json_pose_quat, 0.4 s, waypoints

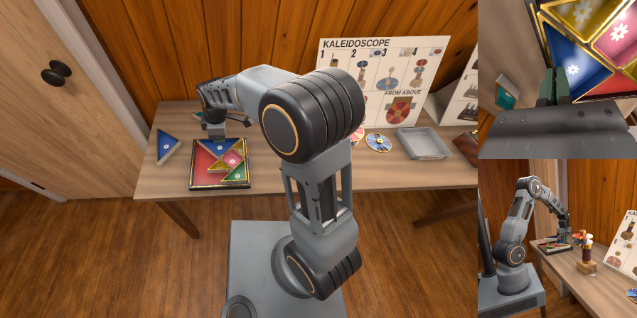R 438 246 39, 0 -1 -100, -100 -6 0, 4. Base. Head 1 57. Camera 10 168 568, 54 1 -84, 2 -100 0
{"arm": {"position": [0.438, 0.246, 0.039], "rotation": [0.004, 0.728, -0.686, 0.003], "gripper": 0.004}, "base": [0.000, 0.000, 0.000], "head": [0.020, 0.997]}

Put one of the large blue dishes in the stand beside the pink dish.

{"arm": {"position": [0.438, 0.246, 0.037], "gripper": 0.019}}
